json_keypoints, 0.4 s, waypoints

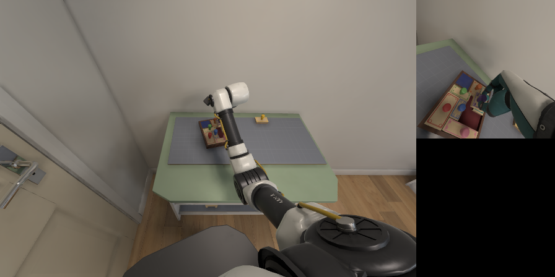R 605 -316 115, 0 0 -100, 99 -14 0, 7, tips 15 30 125, 16 58 126, 7 45 64, -10 42 57, -22 41 52. Base. Camera 99 -34 622, 60 -26 -76, -38 -93 2
{"arm": {"points": [605.1, -315.6, 234.9, 591.9, -314.0, 114.9, 618.2, -317.7, 114.9], "thumb": [14.9, 29.8, 124.7], "index": [15.7, 58.2, 126.0], "middle": [6.8, 44.6, 63.7], "ring": [-9.9, 42.4, 56.9], "little": [-21.7, 41.1, 51.7]}, "base": [0.0, 0.0, 0.000]}

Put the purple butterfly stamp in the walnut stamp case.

{"arm": {"points": [607.5, -318.6, 203.0, 598.0, -317.2, 83.0, 617.6, -321.2, 83.0], "thumb": [15.9, 39.4, 122.5], "index": [16.9, 48.5, 123.0], "ring": [-10.0, 41.9, 57.3], "little": [-21.3, 41.1, 51.7]}, "base": [-0.1, -0.1, 0.000]}
